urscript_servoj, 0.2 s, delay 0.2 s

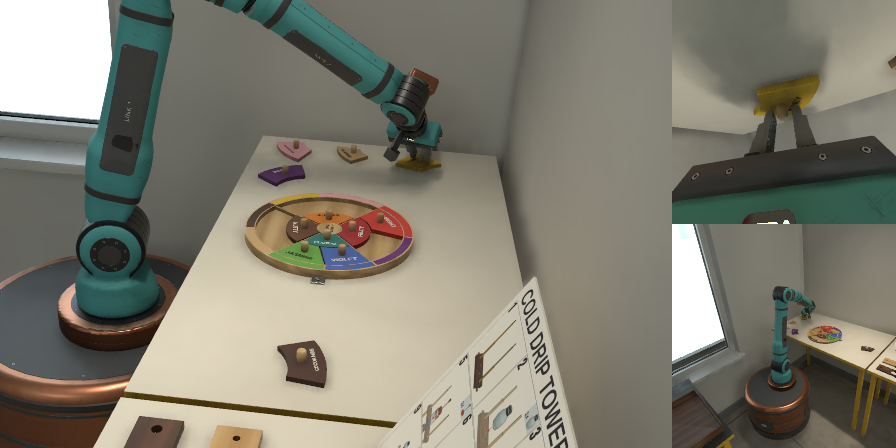R joints -34 7 117 52 45 -93, 549 488 29, -4 66 -75, -100 -6 0, 23. Base. Camera 1132 -1115 687, -39 80 -45, 88 46 6
servoj([-0.6021, 0.1228, 2.0335, 0.9140, 0.7908, -1.6312])
rq_move(201)
set_base([0.000, 0.000, 0.0000])

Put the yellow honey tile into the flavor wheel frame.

servoj([-0.6022, 0.1174, 2.0259, 0.9027, 0.7993, -1.6154])
rq_move(255)
set_base([0.000, 0.000, 0.0001])
